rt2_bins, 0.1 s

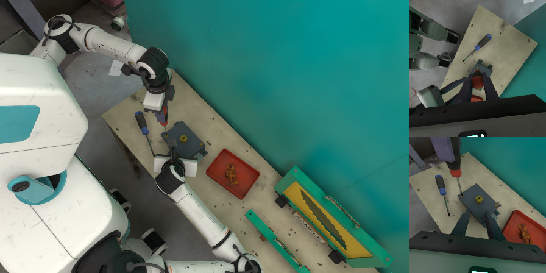R 403 -36 81, 49 38 -79, 61 -79 0, 42. L 423 64 201, 0 0 -100, 84 54 0, 28. Base. Camera 158 -332 1049, 33 26 -91, 69 -72 4

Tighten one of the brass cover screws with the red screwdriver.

0 128 128 128 128 128 128 171 128 128 129 128 128 132 255 128 128 128
